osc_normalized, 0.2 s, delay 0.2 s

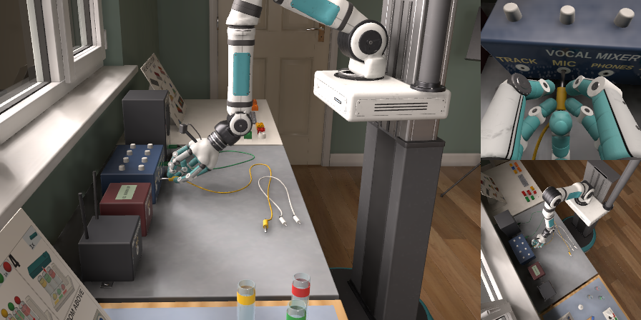R 605 -1 787, 75 -2 -66, -56 -57 -61, 24, tips 0 -26 147, 23 -8 147, 9 9 145, 12 -17 93, -12 -5 145. Base. Camera 625 1409 1357, -14 -93 -35, -99 14 1

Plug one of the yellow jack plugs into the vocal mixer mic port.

[0.042, -0.007, 0.004, 0.000, 0.000, 0.000, 0.89, 0.000, 0.000, 0.000, 0.000, 0.000, 0.000, 0.000, 0.000, 0.000, 0.000, 0.000, 0.000, 0.000, 0.000, 0.000, 0.000, 0.000, 0.000]
